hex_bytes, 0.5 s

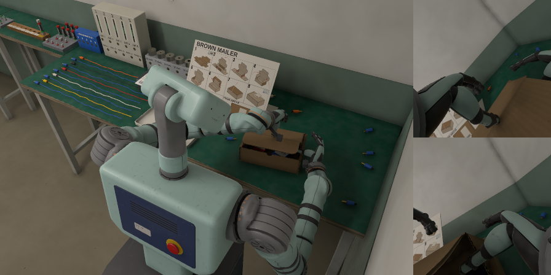R 313 920 907, -50 10 86, 84 -21 51, 81, tips 13 -11 103, 17 88 104, 3 89 105. L 221 864 930, 20 95 26, -57 33 -76, 59, tips 13 -4 105, 18 -75 105, 3 -75 105. Base. Camera 1037, -4 70 72, 100 5 0

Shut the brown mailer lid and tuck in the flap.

7C88A96608008008000008008008008008008008008008007D882A6459E27EE6C26C18057A7800800869800800862800800800800
